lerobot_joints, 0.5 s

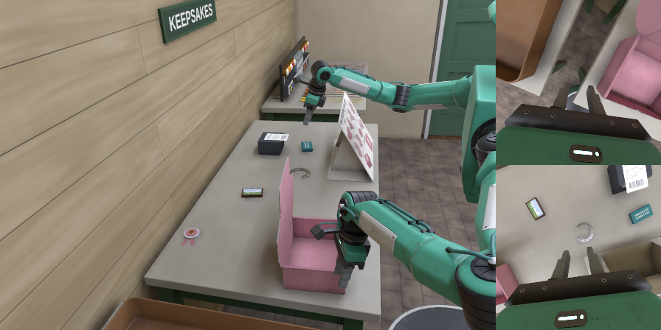R joints 64 39 -46 91 59 -102 31, 698 -287 272, 28 2 -96, 8 -100 1, 34. L joints 71 88 -89 138 65 -76 81, 378 400 150, 15 8 -99, 47 -88 0, 34. Torso joints 670. Base. Camera 212 1129 861, 43 -78 -46, -89 -44 -8
{"right_j1.pos": 64.0, "right_j2.pos": 39.2, "right_j3.pos": -46.3, "right_j4.pos": 90.9, "right_j5.pos": 58.8, "right_j6.pos": -101.7, "right_j7.pos": 31.3, "right_grip.pos": 31, "left_j1.pos": 70.7, "left_j2.pos": 88.1, "left_j3.pos": -89.4, "left_j4.pos": 137.7, "left_j5.pos": 65.3, "left_j6.pos": -76.4, "left_j7.pos": 81.2, "left_grip.pos": 31, "t1.pos": 669.5, "forward.pos": 0.0, "left.pos": 0.0, "turn_left.pos": 0.0}

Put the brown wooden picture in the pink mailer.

{"right_j1.pos": 64.0, "right_j2.pos": 39.2, "right_j3.pos": -46.2, "right_j4.pos": 91.0, "right_j5.pos": 58.8, "right_j6.pos": -101.7, "right_j7.pos": 31.3, "right_grip.pos": 31, "left_j1.pos": 70.7, "left_j2.pos": 88.1, "left_j3.pos": -89.4, "left_j4.pos": 137.7, "left_j5.pos": 65.3, "left_j6.pos": -76.3, "left_j7.pos": 81.2, "left_grip.pos": 31, "t1.pos": 669.5, "forward.pos": 68.2, "left.pos": -130.6, "turn_left.pos": -2.7}
